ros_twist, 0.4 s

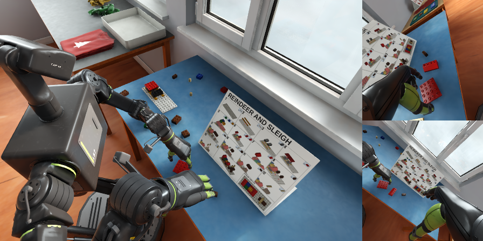R 382 -244 336, 0 0 -100, 83 56 -1, 96, tips 15 -12 123, 21 106 124, 4 106 125, -13 107 122, -28 104 102. L 386 24 45, 0 -1 -100, -87 50 0, 50, tips 15 -3 125, 15 -92 125, 6 -44 74, -10 -40 66, -22 -39 59. Base. Camera 373 -456 875, 3 66 -75, 100 -7 -2

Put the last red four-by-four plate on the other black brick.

right_twist: {linear: {x: 0.000, y: -0.001, z: 0.000}, angular: {x: 0.00, y: 0.00, z: 0.00}}
right_gripper: {position: 0.096}
right_thumb: {thumb_x: 0.000, thumb_y: 0.000, thumb_z: 0.000}
right_index: {index_x: 0.000, index_y: 0.000, index_z: 0.000}
right_middle: {middle_x: 0.000, middle_y: 0.000, middle_z: 0.000}
right_ring: {ring_x: 0.000, ring_y: 0.000, ring_z: 0.000}
right_little: {little_x: 0.000, little_y: 0.000, little_z: 0.000}
left_twist: {linear: {x: 0.009, y: -0.003, z: -0.030}, angular: {x: 0.00, y: 0.00, z: -0.02}}
left_gripper: {position: 0.050}
left_thumb: {thumb_x: 0.000, thumb_y: 0.000, thumb_z: 0.000}
left_index: {index_x: 0.000, index_y: 0.000, index_z: 0.000}
left_middle: {middle_x: 0.000, middle_y: 0.000, middle_z: 0.000}
left_ring: {ring_x: 0.000, ring_y: 0.000, ring_z: 0.000}
left_little: {little_x: 0.000, little_y: 0.000, little_z: 0.000}
cmd_vel: {linear: {x: 0.000, y: 0.000}, angular: {z: 0.000}}
